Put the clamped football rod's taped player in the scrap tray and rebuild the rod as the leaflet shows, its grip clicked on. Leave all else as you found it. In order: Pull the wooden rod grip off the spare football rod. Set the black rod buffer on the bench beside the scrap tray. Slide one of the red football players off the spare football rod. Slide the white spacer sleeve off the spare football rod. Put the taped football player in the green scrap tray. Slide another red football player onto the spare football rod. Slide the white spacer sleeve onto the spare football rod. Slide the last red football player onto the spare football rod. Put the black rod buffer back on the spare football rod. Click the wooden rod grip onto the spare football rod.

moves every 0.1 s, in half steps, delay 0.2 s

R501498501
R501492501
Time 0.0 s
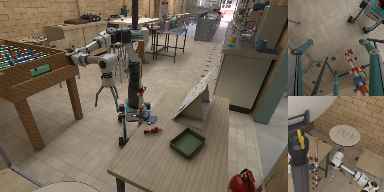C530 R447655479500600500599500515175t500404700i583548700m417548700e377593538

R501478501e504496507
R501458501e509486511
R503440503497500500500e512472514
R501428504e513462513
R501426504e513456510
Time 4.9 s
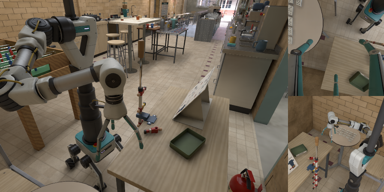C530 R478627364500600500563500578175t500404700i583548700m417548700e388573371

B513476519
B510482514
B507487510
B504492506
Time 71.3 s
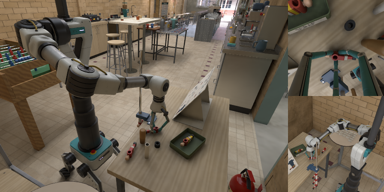C530 R522664428500600500401500511022t500483698i514506698m483510699e447565381

Rt500511496i487497496m520486491
hold
Ri487497496
Rm519486492
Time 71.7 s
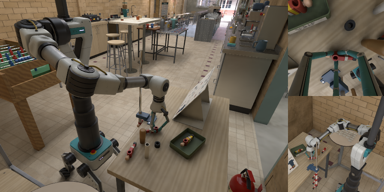C530 R522664428500600500401500511019t500485697i512505697m483510699e447565381

hold
Rt500510497i486498496m518485492
R500494502
R500476502
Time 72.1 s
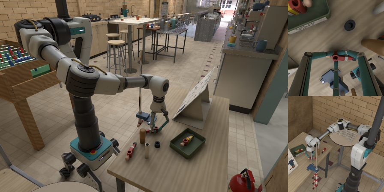C530 R522664428500600500401500511019t500485697i512505697m483510699e447565381

R500452502
R498418502e502452484
R498390502
R498370504500506500500t499510497i488499497
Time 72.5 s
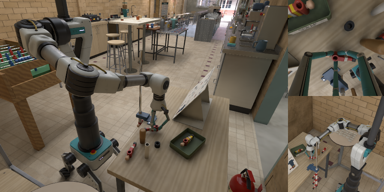C530 R522660428500600500401500511019t500485697i510506697m482509699e447563380

R496360508500514500500
R494356510500530502500
R492354512500546502500e500426488
R490354516500560502500e498424490
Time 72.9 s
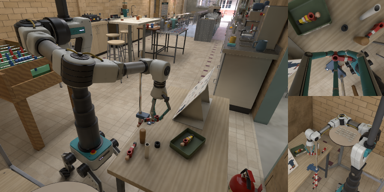C530 R522641428501600500401501515019t500485697i510506698m482509699e447554376

R488354518500568500500
R486354518500572500500
R486354520500574502500t499510497i489499496m520485491
R486354520500574502500e498420504
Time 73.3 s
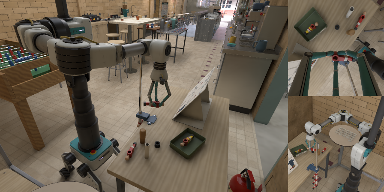C530 R520618430501600500411501545019t500485697i510506698m482509699e447542374

R488356520500576502500
R488354522500576502500t499510497i490500497m521486491
R488356522500576502500
R488356520500576500500e496416518
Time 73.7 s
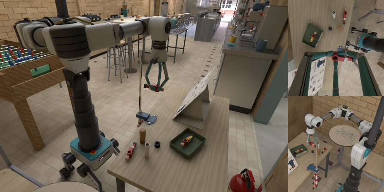C530 R518596432500600500436500577019t500485697i510506697m482509699e446530375

R488356522500576500500t499509497m521485491e496412524
R484356526500578500500e492406528
R479362534500580502500
R473374546500582500500
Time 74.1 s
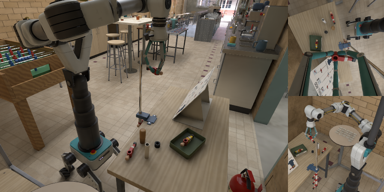C530 R516574435500600500472500596019t500485697i510506697m482509699e446517377

R465392561500582500500t499509497i490501497
R453414577500584500500e487422538
R442436591500584502500e487426540
R436462601500580502500e487432540
